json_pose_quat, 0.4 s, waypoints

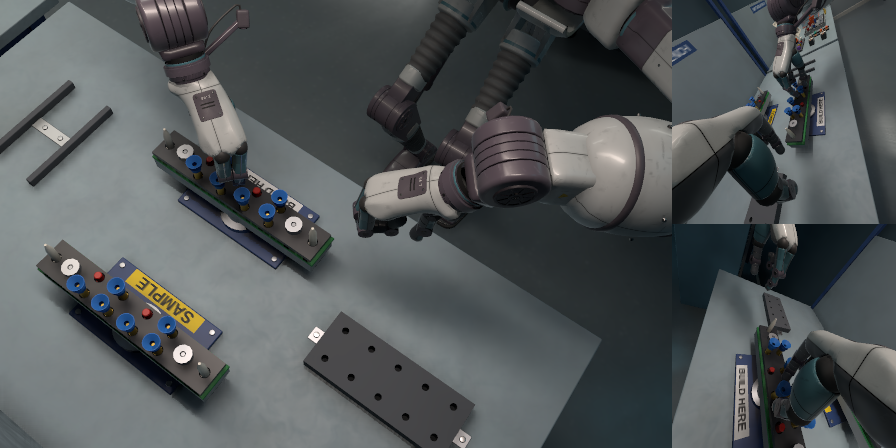R 733 -54 124, 0 -1 -100, 50 87 -1, 18, tips 21 32 153, 23 85 155, 9 55 87. L 687 231 180, 1 2 -100, -57 82 1, 31, tips 21 -23 153, 22 -93 155, 9 -55 93. Base. Camera 1088 428 1058, -36 -27 -89, -63 78 2
{"right": {"position": [0.733, -0.054, 0.124], "rotation": [0.001, 0.259, 0.966, -0.005], "gripper": 0.018, "thumb": [0.021, 0.032, 0.153], "index": [0.023, 0.085, 0.155], "middle": [0.009, 0.055, 0.087]}, "left": {"position": [0.687, 0.231, 0.180], "rotation": [0.009, -0.297, 0.955, 0.007], "gripper": 0.031, "thumb": [0.021, -0.023, 0.153], "index": [0.022, -0.093, 0.155], "middle": [0.009, -0.055, 0.093]}, "base": [0.000, 0.000, 0.000]}

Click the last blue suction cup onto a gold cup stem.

{"right": {"position": [0.733, -0.054, 0.135], "gripper": 0.016, "thumb": [0.021, 0.034, 0.153], "index": [0.023, 0.083, 0.155], "middle": [0.009, 0.054, 0.092]}, "left": {"index": [0.021, -0.094, 0.155]}}
